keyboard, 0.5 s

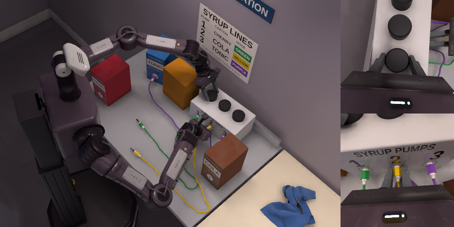R 219 1645 1091, 53 66 53, 70 1 -71, 19. L 237 1554 1228, 36 87 -35, -70 0 -72, 60. Base. Camera 1704, 2 81 58, 100 -2 0

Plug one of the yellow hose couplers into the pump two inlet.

R> a6 f7 s4 k1 q1 x19 L> x10 B 0 0 0.1
